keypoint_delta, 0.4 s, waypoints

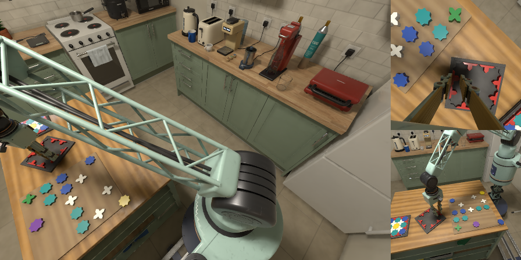R -791 764 375, 0 100 -1, -97 1 23, 27. Base. Camera 821, 0 81 58, 100 0 0

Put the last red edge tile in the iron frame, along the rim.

R501502500488501502509501499 B500500500
